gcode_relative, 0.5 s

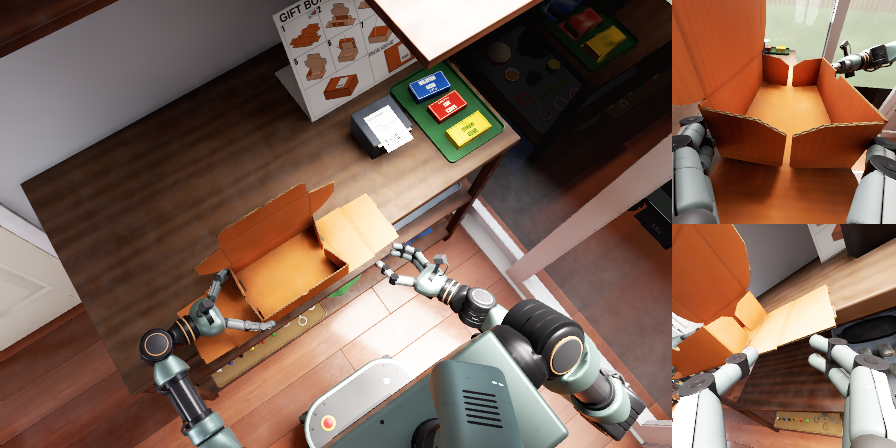R 378 -223 869, 91 36 -19, 22 -84 -49, 56, tips 0 -38 146, 12 36 147, -12 35 147. L 486 101 902, 4 -96 -29, -100 -5 1, 126, tips 0 89 136, 12 -79 142, -12 -79 144. Base. Camera 158 93 2089, 28 -20 -94, -56 -83 1

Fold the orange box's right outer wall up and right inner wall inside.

T1 G91 G1 X40.2 Y-0.5 Z-9.5 A3.7 B0.6 C-2.8 S56.1
T2 G91 G1 X0.4 Y-0.1 Z-0.2
T2 M100 (thumb) 0.0 -1.2 0.1
T2 M100 (middle) 0.0 2.0 -1.0
